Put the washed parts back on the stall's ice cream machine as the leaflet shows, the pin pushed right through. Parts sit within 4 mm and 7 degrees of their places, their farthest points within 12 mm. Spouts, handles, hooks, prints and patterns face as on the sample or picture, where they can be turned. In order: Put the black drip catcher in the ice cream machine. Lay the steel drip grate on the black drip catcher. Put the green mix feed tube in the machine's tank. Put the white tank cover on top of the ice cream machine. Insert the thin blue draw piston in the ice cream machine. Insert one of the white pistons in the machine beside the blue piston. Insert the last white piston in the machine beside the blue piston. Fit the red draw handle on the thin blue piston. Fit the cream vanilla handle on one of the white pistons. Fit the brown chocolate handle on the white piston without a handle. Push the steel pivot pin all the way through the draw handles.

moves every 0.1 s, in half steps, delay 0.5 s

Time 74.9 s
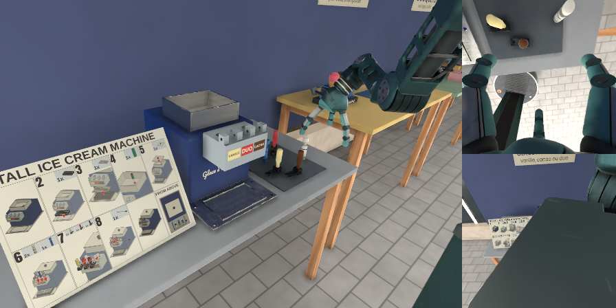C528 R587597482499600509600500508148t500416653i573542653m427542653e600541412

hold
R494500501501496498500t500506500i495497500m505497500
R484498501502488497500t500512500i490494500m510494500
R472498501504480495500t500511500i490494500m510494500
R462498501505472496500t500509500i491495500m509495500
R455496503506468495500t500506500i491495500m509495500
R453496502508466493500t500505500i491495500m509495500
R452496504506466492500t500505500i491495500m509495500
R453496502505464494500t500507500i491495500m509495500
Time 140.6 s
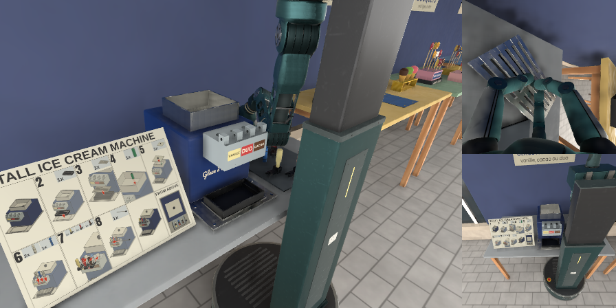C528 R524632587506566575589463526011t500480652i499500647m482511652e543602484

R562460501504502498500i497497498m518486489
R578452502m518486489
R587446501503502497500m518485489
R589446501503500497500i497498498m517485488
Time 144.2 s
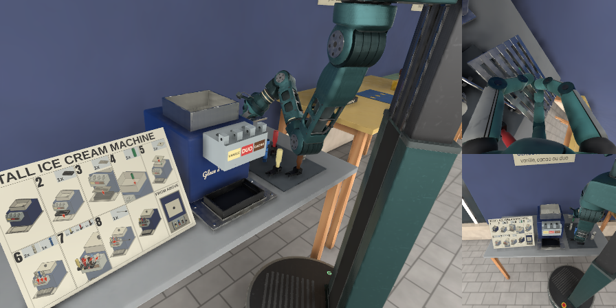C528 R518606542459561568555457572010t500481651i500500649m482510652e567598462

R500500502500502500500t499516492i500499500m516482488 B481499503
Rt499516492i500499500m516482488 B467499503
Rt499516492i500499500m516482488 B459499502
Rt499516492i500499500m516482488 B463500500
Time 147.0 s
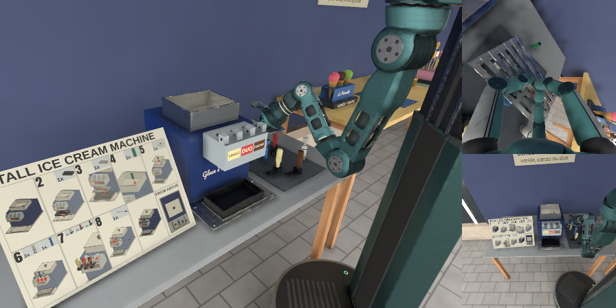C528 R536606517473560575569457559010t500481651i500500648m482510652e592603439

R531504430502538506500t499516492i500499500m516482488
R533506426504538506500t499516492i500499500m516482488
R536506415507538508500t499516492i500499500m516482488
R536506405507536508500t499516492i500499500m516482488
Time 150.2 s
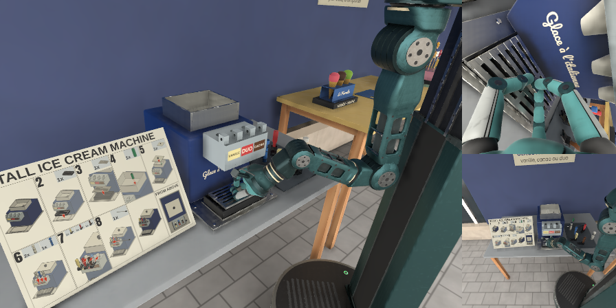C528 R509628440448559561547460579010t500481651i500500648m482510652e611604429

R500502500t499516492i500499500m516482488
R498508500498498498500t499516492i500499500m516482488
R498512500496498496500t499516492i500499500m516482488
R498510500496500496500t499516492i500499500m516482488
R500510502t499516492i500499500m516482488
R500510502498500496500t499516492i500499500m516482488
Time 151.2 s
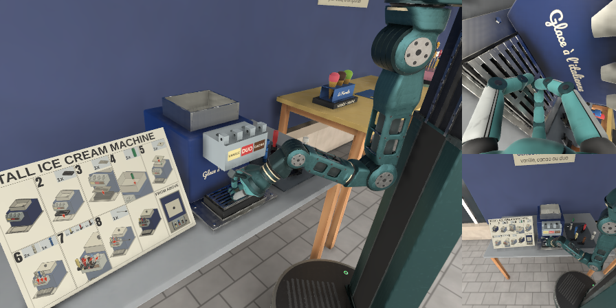C528 R508631441449562560545461580010t500481651i500500648m482510652e610604428

Rt499515492i500499500m517484488
R500500500t500507496i500499500m508492495
R500502500t500499500m500500501
Ri501501500m499500500
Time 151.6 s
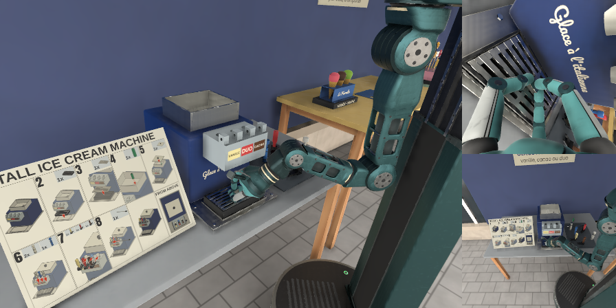C528 R508632441450563559545461580010t500481651i500500648m482510652e609604428

R500498500t500499500i502501500m499501500
R502494498t500499500i503502500m499501499
R504488496t500497499i504502500m498501499
R509484489t500490500i515509503m492505500
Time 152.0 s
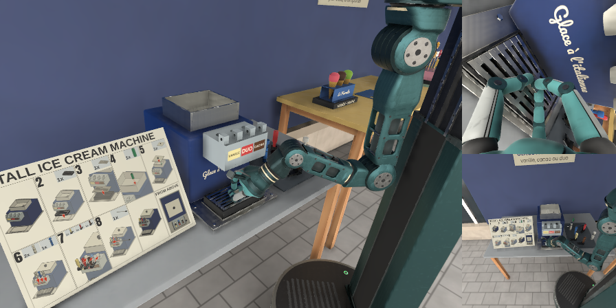C528 R508632441450563559545461581011t500480651i500500648m482511652e609604428

R519484479t500491501i520512504
R524486476504496498500t500495501i518510503m495503500
R525488478510490495500t500501501i511507502m500500501
R525492482515482489500t500502500m502499500
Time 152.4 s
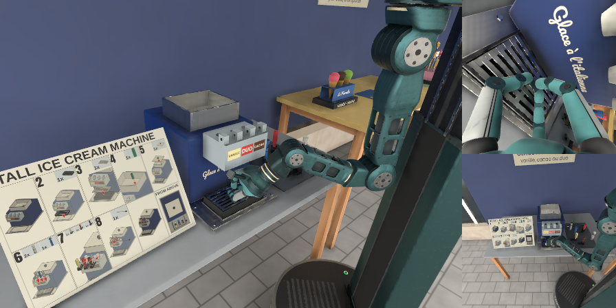C528 R508632441450563559545461581016t500478652i502501648m479512652e609604428

R527494484521476485500
R527494488523474482500i502501500
R527494490525474482500
R528496496525474482500
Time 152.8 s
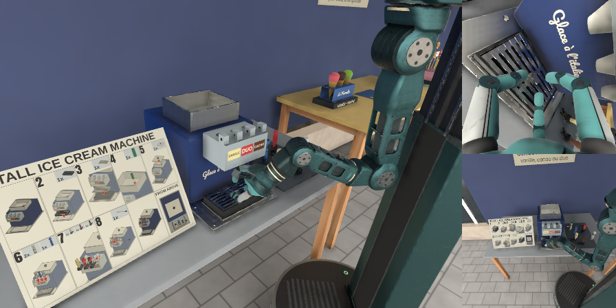C528 R512628437449563559543459581041t500469652i521512652m472516652e611604429

R526496502525474482500
R523494508525476480500
R519492513525476480500
R515492517525476480500
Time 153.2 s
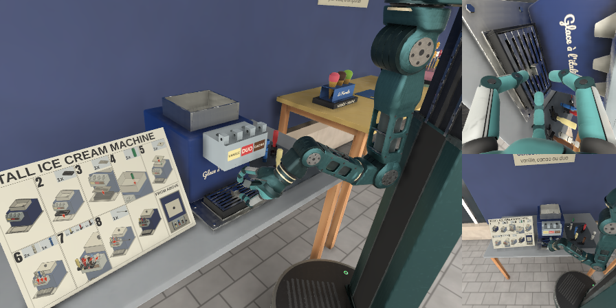C528 R518627434445560559524444579042t500471652i525514652m474515652e614603431

R516494523525478478500
R514494527525478478500
R510492531525478480500
R508494536525478478500
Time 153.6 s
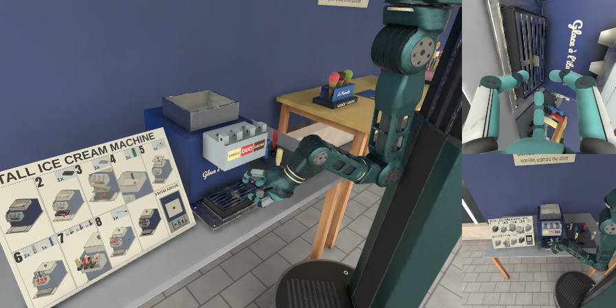C528 R523626434442556559502429570042t500471652i525515652m474515652e616603432

R509494537525478478500
R507494542527478478500
R507496546527476478500
R505498548525476478500
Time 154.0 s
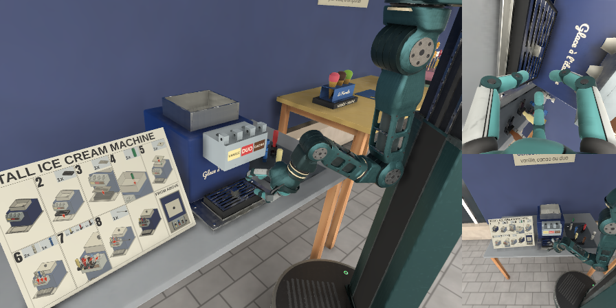C528 R526624439440555559480419555042t500471652i526515652m474515652e616603431

R507498550523476478500
R510496551523476478500
R512494553523476478500
R514490555523476478500
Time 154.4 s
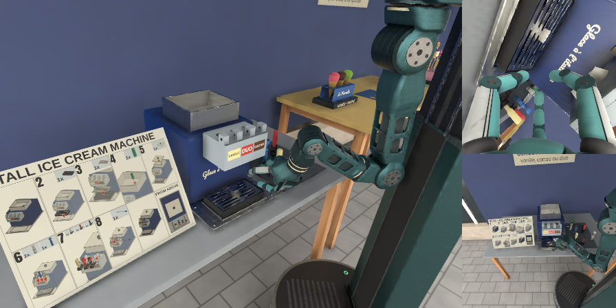C528 R527623447439553558459415535042t500471652i526515652m474515652e616603430

R514484557522474476500
R514480559520474475500
R514476563518476475500
R513474565516476475500
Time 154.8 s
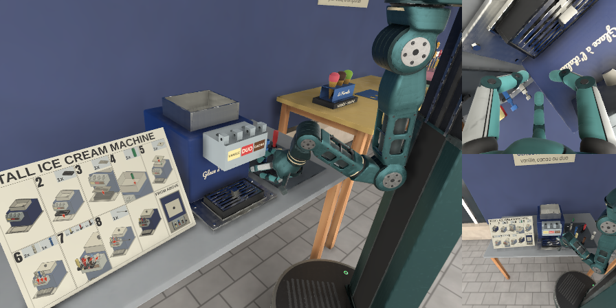C528 R529622458437554556442419512042t500471652i526515652m474515652e616603427

R509472570516476473500
R507474574514474471500
R503476580514474469500
R500480584512476469500
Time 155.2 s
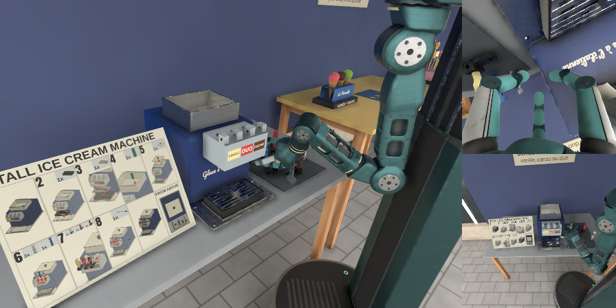C528 R532619470436556552429430489042t500471652i526515652m474515652e615603424

R498484586510476469500
R496488590510476469500
R494492593508474469500
R490498593506474470500
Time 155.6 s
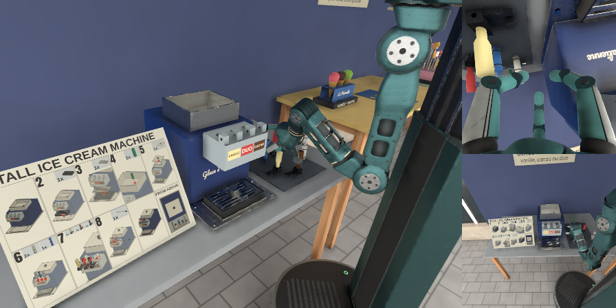C528 R534614485438563547421447469042t500471652i526515652m474515652e605604424

R486504593506474470500
R482512593506476470500
R478518594506476470500
R468524592504474470500
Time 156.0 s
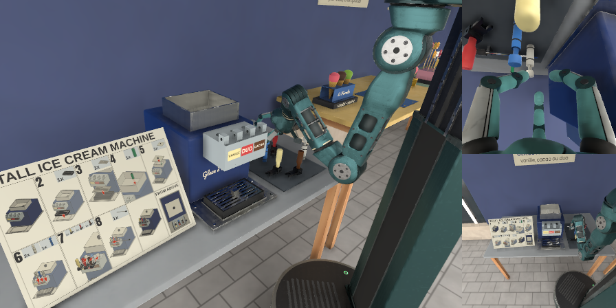C528 R534611503445573541419467451042t500471652i526515652m474515652e591604434

R460530591504474470500
R450536590506474470500
R444540586506474472500
R439542580506474474500
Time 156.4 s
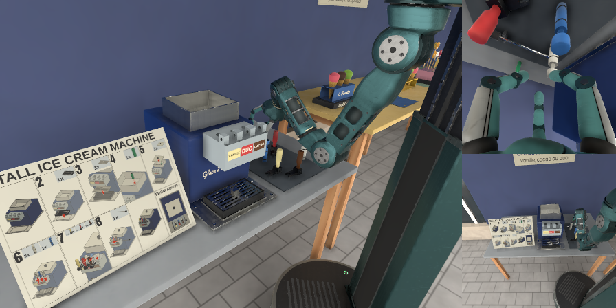C528 R531612523455583535424486436042t500471652i526515652m474515652e581599448

R441542576506476476500
R448536562505478480500
R461526543505482486500
R477516522503490492500
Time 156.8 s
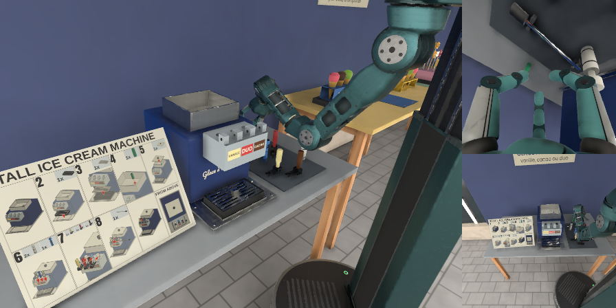C528 R523619542469590529437503423042t500471652i526515652m474515652e571591462

R488508507
hold
hold
hold
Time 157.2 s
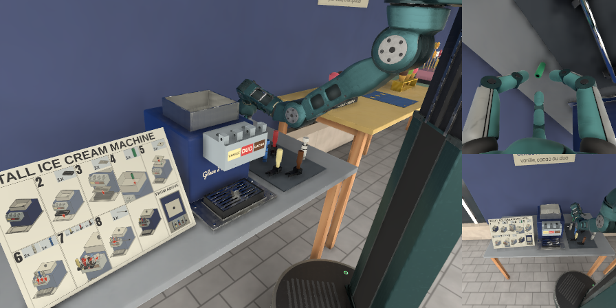C528 R513627557479594527452515414042t500471652i526515652m474515652e560578474

hold
R500514500502498500500t500502500i498499500m502499500
R498528500t500505500i496498500m504498500
R500534500m504498500
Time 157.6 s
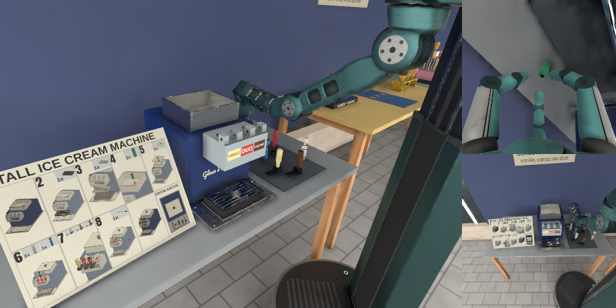C528 R511628559481594528455517412042t500471652i526515652m474515652e557573477

R498528500t500505500i496498500m504498500
R500520500t500504500i496498500m504498500
R500510500t500504500i496498500m504498500
Rt500504500i496498500m504498500
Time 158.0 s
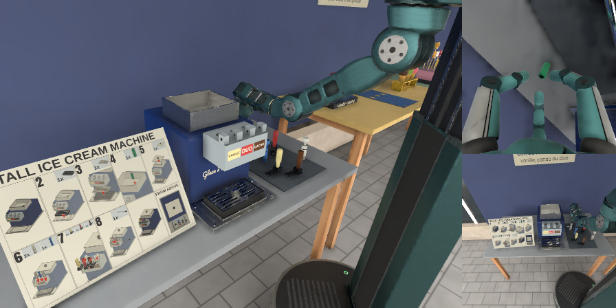C528 R511630559481594528455517412040t500472652i525514652m475514652e557573477

Rt500504500i496498500m504497500
Rt500504500i496498500m504497500
Rt500504500i496498500m504497500
Rt500504500i496498500m505497500
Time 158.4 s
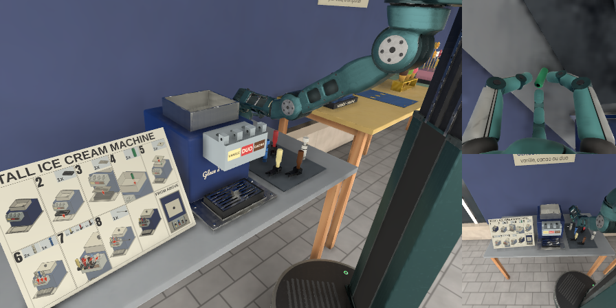C528 R511635559481594529456518412029t500478652i520512652m480512652e556572477

Rt500504500i496498500m505497500
Rt500501500i499499500m501499500
Rt500511494i485491491m515491491
R500498500t500522486i472484479m528484478
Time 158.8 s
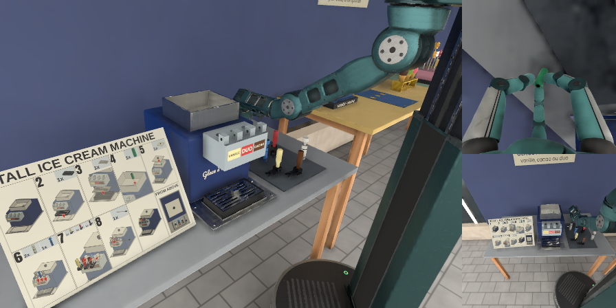C528 R511636559481594529455518412019t500483652i516509652m484509653e556572478

R500494500t500529479i465480468m536479467
R500484500t500528481i466480470m534480469
R500476498t500527482
R500474498
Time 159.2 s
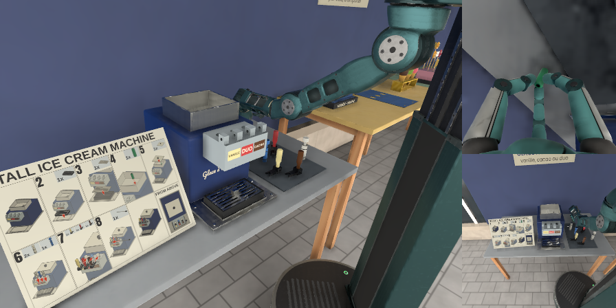C528 R511635559481594529455518412014t500485653i514508653m487508653e556572478

R500476500
R500484500
hold
hold
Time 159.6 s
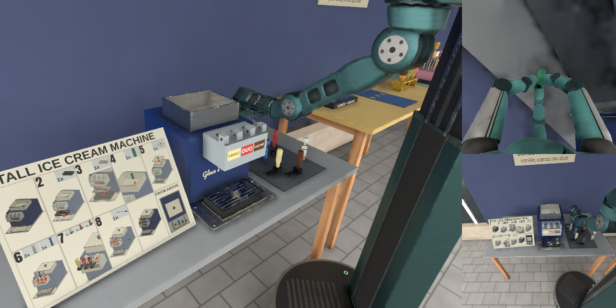C528 R511633559480594529455518412009t500488651i512507651m489507651e557573477

hold
R500496500
R500486500e502488500
R500474500e502474500
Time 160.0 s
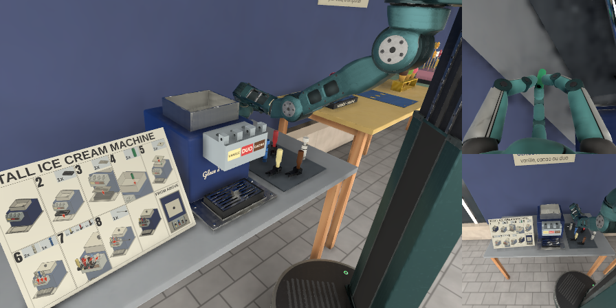C528 R511629559481594529455518412009t500488651i512507651m489507651e557573477

R500462500e502462500
R502452500e502460500
R500446500e502458500
R500452500e502458500
R500456500e500458500
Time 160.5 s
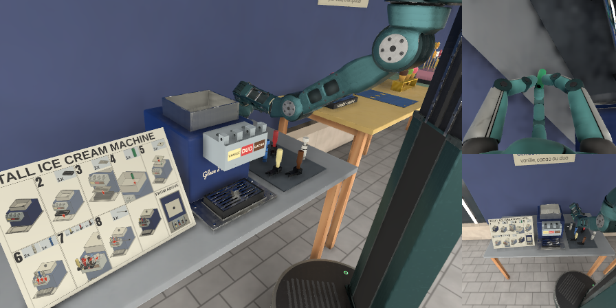C528 R511627559481594529456518412009t500488651i512507651m489507651e557573477

R500458500e500458500
R500460500e500458500
R500460500e500458500
R500458500e500458500
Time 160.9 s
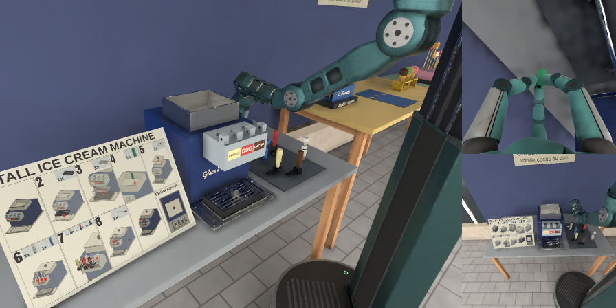C528 R511617559481594529455518412009t500488651i512507651m489507651e557565477

R500458500e500458500
R500458498e500458500
R500458498e500458500
R500460500e500458500
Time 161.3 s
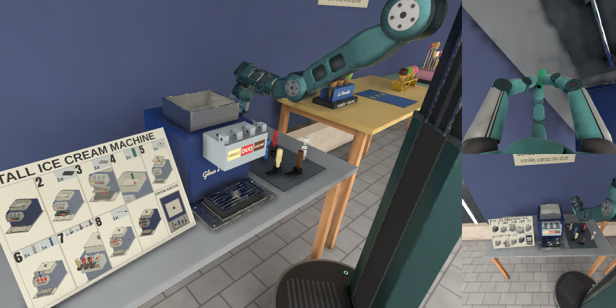C528 R511609559481594529455518412009t500488651i512507651m489507651e557556477

R500460500e500458500
R500464500e500458500
R500476500e500462500
R500490500
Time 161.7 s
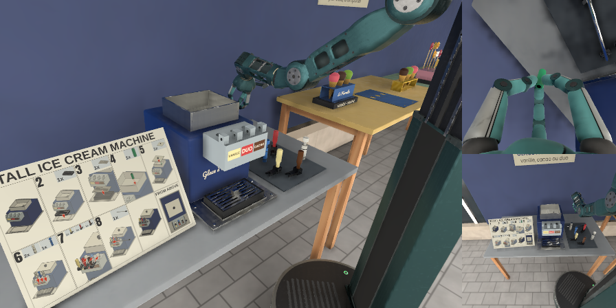C528 R511600559481594529455518412009t500488651i512507651m489507651e557547477

hold
hold
hold
hold
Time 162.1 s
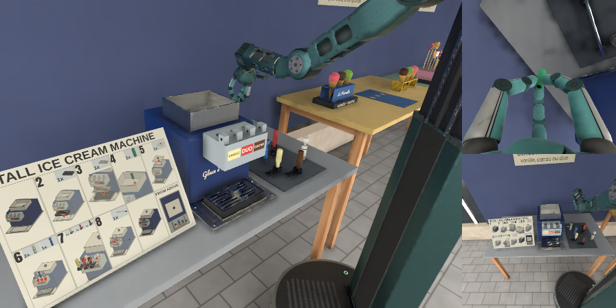C528 R511592559481594529456518412009t500488651i512507651m489507651e557539477

R493486482500498500500
R485472463498496498500
R476456440498492496500
R473446426496490496500
R470442418496488496500
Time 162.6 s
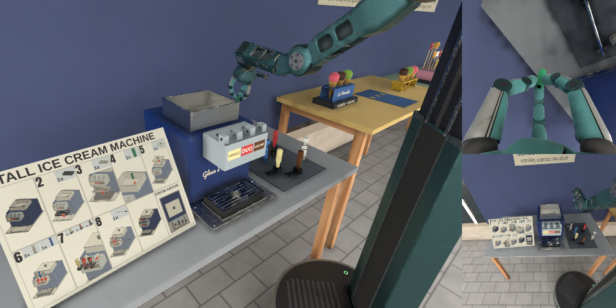C528 R511592559481594529456518412009t500488651i512507651m489507651e557536477

R470440416496488496500
R472440414496486496500
R472438414496486496500
R472440412496486496500
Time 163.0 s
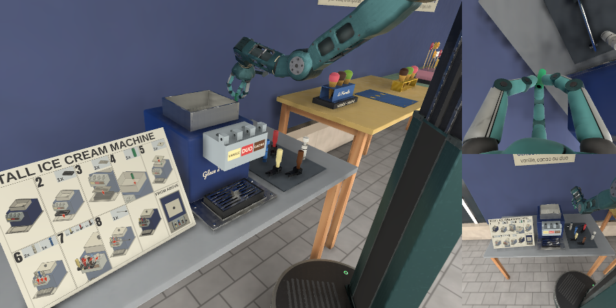C528 R508587552481594527458517411009t500488651i512507651m489507651e557540472

R470440412496486496500
R472444412496486496500
R470448410496486498500
R469458406494484498500
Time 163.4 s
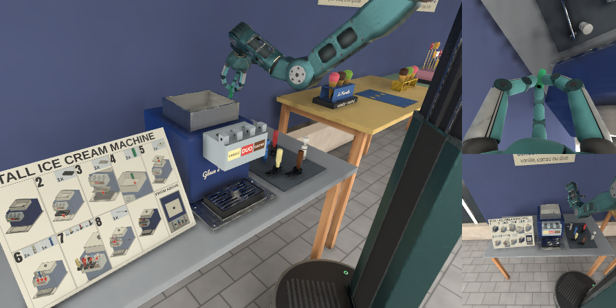C528 R502574535481595524467516407009t500488651i512507651m489507651e555544464

R469470404494482496500
R469492402494482496500
R471516404494482496500
R476540419494482496500t500526483i466481470m534481470
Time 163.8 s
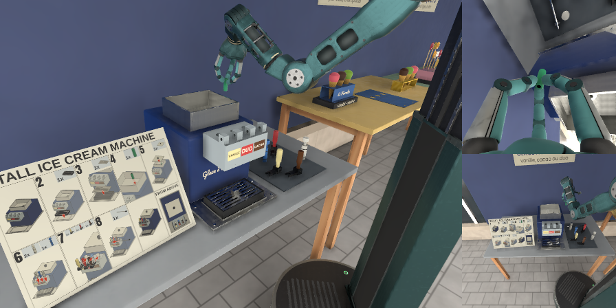C528 R496562516481596520477515404009t500488651i512507651m489507651e551544458

R482552439496484496500
R492552468498490498500
R497540488
R500522500
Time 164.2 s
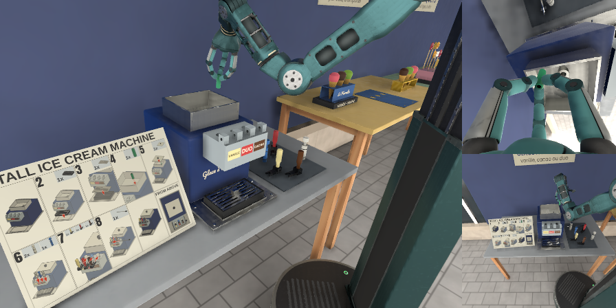C528 R490556496480597514489512401009t500488651i512507651m489507651e546544450

R500508502
hold
hold
R502502502
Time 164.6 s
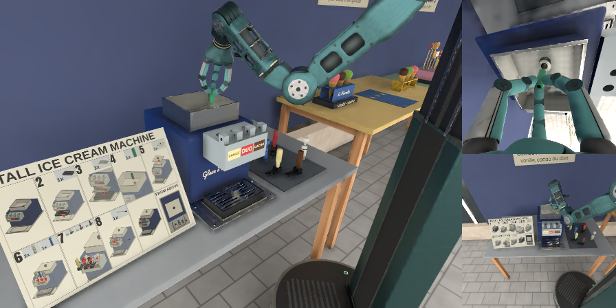C528 R486566483482598509499509400009t500488651i512507651m489507651e549548443

R504504502
R502510502
R500516500i466481469m534482470
R500520500i466481469m534482470
